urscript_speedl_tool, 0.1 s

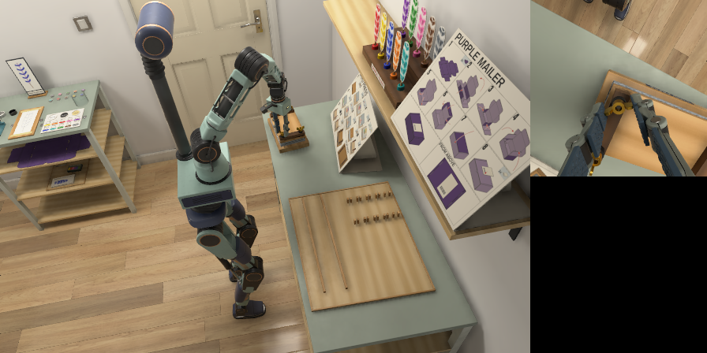R -77 1282 1461, 0 100 -1, -78 1 63, 37. Base. Camera 1399, -9 73 67, 99 12 0

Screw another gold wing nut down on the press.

speedl(in_tool([0.000, 0.000, 0.000, -0.03, 0.06, 2.17]), a=5)
rq_move(206)
set_base([0.000, 0.000, 0.00])
